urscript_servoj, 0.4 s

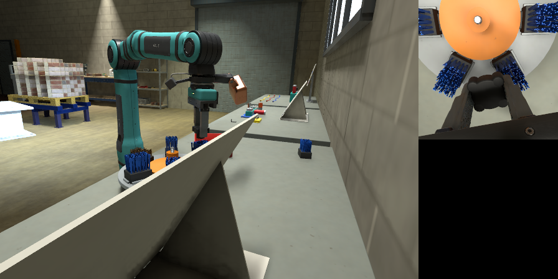R joints 39 -7 102 0 86 -72, 466 -326 161, -1 0 -100, -56 83 0, 38. Camera 642 -1020 331, -20 94 -26, 98 22 2
servoj([0.6750, -0.1263, 1.7780, -0.0057, 1.4943, -1.2634])
rq_move(166)

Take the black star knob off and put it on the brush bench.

servoj([0.4699, -0.0300, 1.7359, 0.0008, 1.4324, -0.5810])
rq_move(192)
